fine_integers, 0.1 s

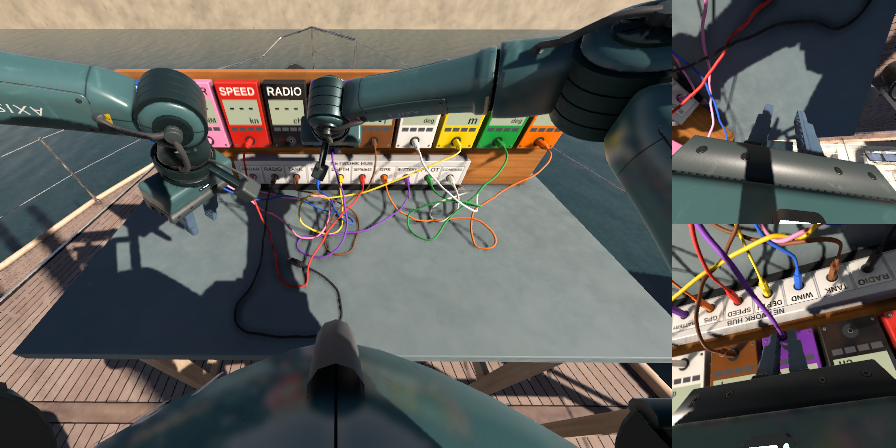R 630 8 159, 71 0 -70, 1 100 0, 12. L 408 232 144, 16 30 -94, -88 47 -1, 31. Base. Head 0 46. Camera 110 0 441, 70 0 -72, 0 -100 0
62986,832,15893,118,23495,-5,1165,40769,23228,14377,-14649,24251,2484,3084,0,0,0,-5,8012

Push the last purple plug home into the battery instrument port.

63786,831,15694,119,23498,2,0,40776,23233,14371,-14629,24288,2482,3084,7,0,-1,-12,8009
